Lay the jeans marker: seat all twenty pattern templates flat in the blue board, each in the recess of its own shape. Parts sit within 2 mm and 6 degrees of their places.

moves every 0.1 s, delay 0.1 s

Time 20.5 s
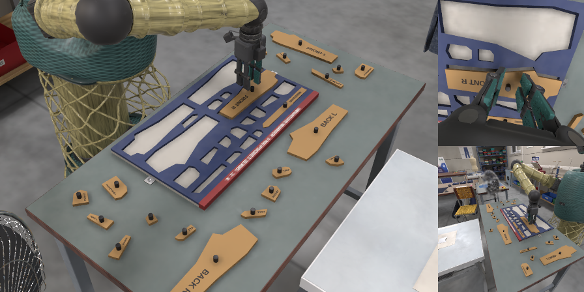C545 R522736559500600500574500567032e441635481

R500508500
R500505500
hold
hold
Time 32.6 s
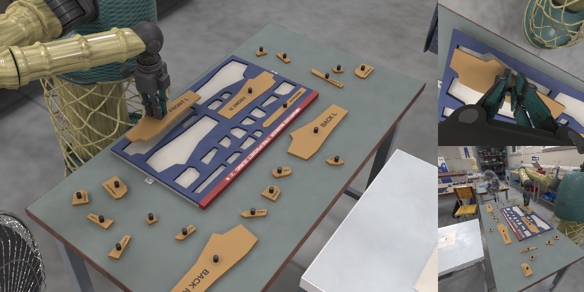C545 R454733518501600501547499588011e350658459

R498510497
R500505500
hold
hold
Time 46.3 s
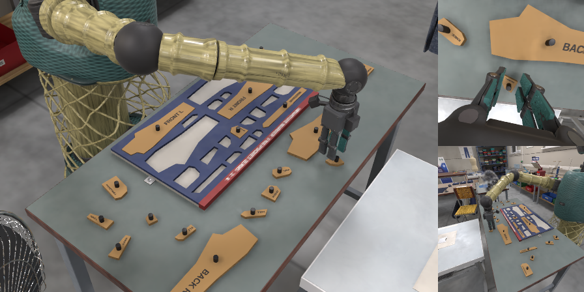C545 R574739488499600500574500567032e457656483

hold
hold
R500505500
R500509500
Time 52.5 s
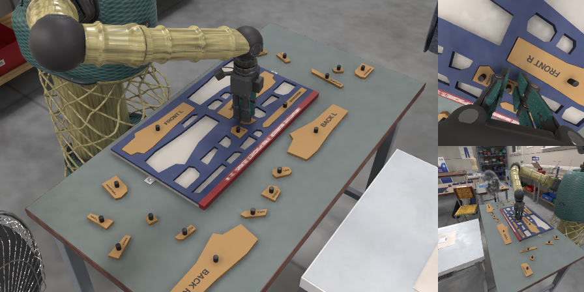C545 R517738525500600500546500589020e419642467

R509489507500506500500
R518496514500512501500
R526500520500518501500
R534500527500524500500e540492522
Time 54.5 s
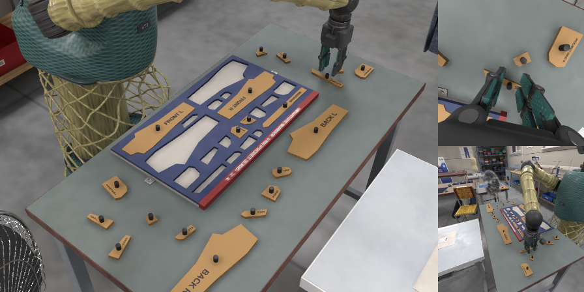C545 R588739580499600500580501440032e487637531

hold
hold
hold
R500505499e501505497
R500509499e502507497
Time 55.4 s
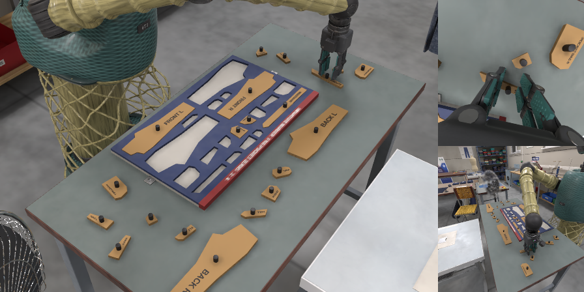C545 R588743580500600500580500440032e488640531

R500502500
R500501500
R500500500500500500490
R500500500500500500490
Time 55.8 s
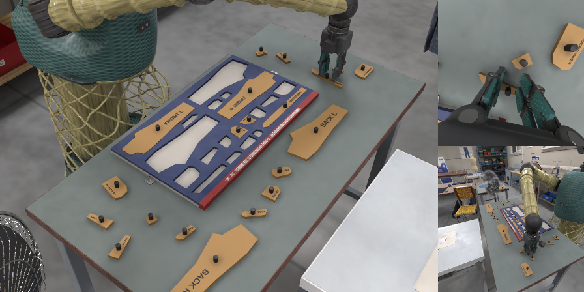C545 R588744580500600500580500440032e488640531

R500501500500500500469
hold
hold
hold
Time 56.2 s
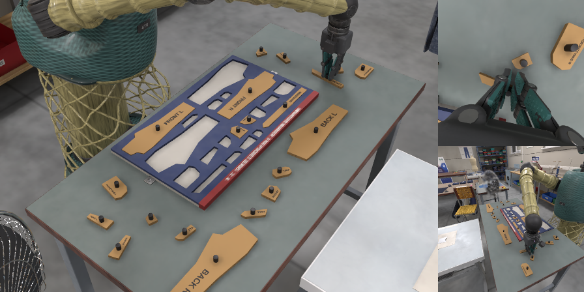C545 R588744580500600500580500440011e488640531

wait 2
R500496500
R499490500
R499483500
R499479499
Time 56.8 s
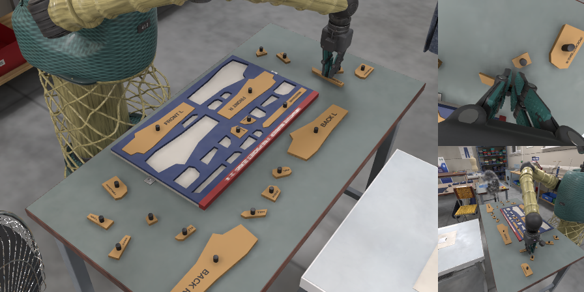C545 R588741580500600500580500440011e488639531

R495479494500498500500
R489483488500495500500e487491485
R481487479500491500500e482492475
R474491471500487500500e476491467
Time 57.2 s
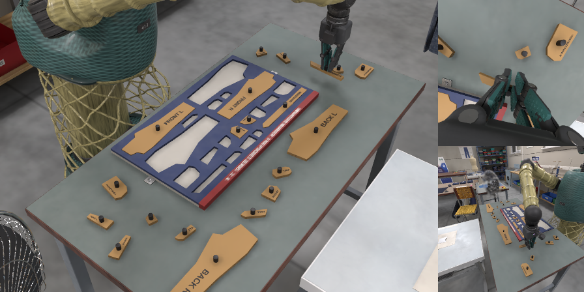C545 R584733576500600500583500444011e484634528

R466495462500483500500e470491460
R461499457500481501500e465494456
R459500454501480501500e462497455
R459500454500480501500e460499456
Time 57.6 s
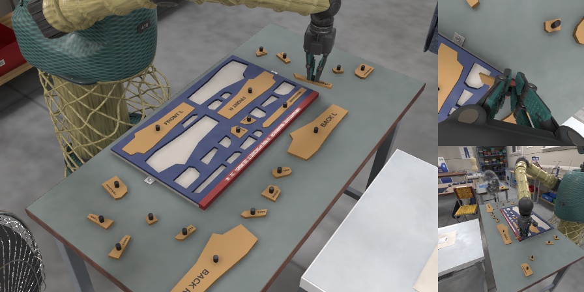C545 R569732559501600500595499467011e471630511

R459499454500480501500e459501457
R459499454500480501500e458503460
R459500454500479501500e455504461
R458500454499480501500e454506464
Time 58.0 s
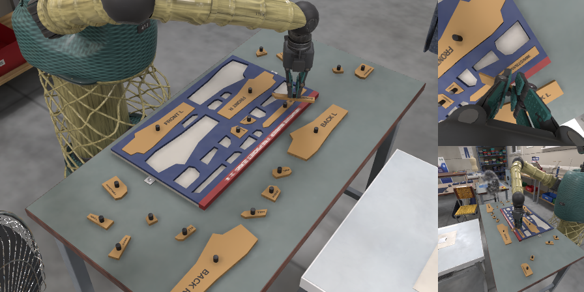C545 R551732539501600501600499497011e452630492

R459500454499480501500e453507466
R460500454500480501500e452509468
R460499454500480501500e450510470
R459499455500480501500e449511473
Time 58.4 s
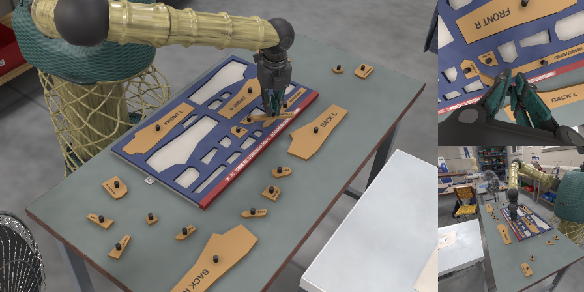C545 R534732519501600501596499528011e431634477

R459500454499480501500e448512476
R460500454499480501500e448514478
R460500455500480501500e448515481
R459499454500480501500e447516483
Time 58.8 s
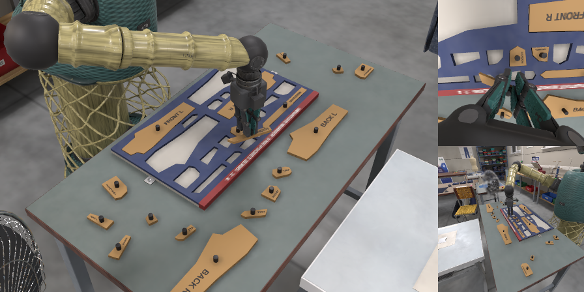C545 R516732499501600500583499555011e408639466

R459499454499480501500e447517486
R461500455499480501500e449517489
R465502459500482501500e455517492
R471504466500486501500e465514495
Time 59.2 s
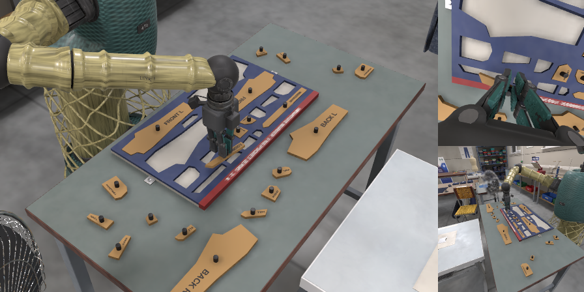C545 R498732480500600501563499578011e385647459

R479509476499490501500e475513496
R486512484499493500500
R493513492499496500500
R498510497
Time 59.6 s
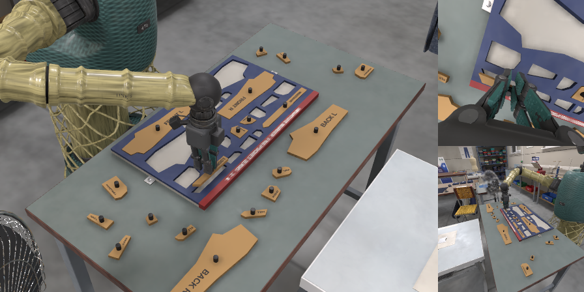C545 R489736470500600501551499586011e373653457

R500505500
hold
hold
hold
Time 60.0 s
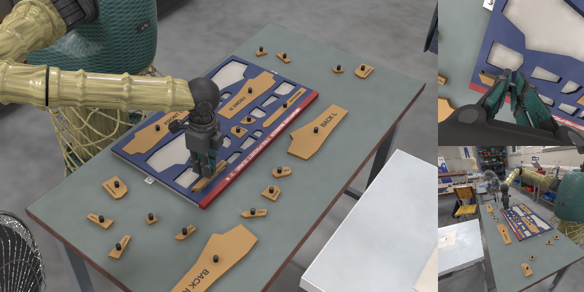C545 R489738470500600500551500586011e372654457

R500501501
R500502501
R500503501
R500502501500499500500
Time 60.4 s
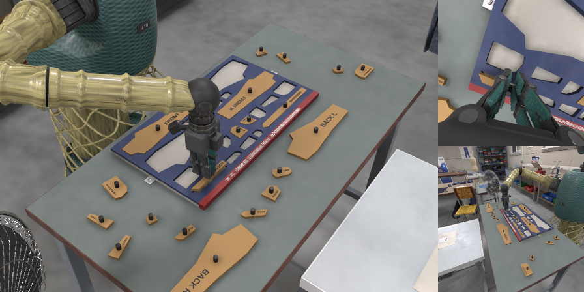C545 R489739470500600500551500586011e372654457

R500502501
R500502501
R500503501
R500504500
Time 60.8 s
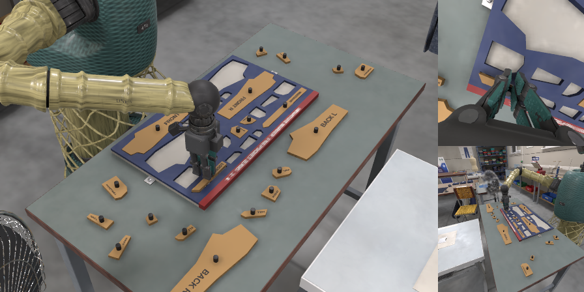C545 R489740470500600500550500586011e373654457

R501504500
R501504501
R500502501
hold
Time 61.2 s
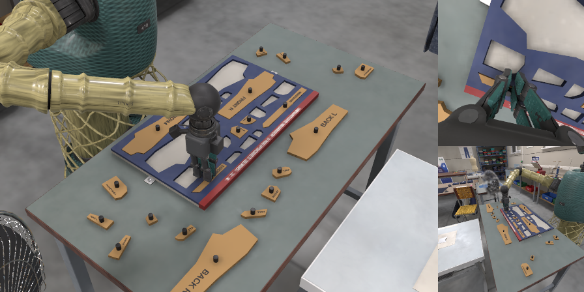C545 R489742470500600500550500586011e373655457

hold
R500500500500500500510
R500500500500500500509
hold
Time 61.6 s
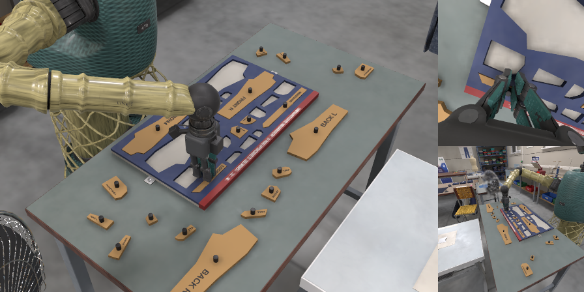C545 R489742470500600500550500586015e373655457

hold
R500500501
R500496501
R500491501
R500484501
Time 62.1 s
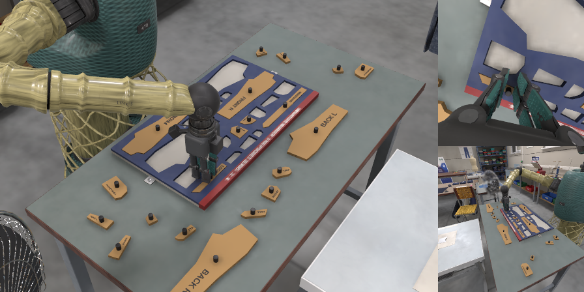C545 R489741470500600500550500586020e373655457

R501480499500501500512
R502486493500503500500
R502494486500506500500e500501500
R503499476500509501500e501503499
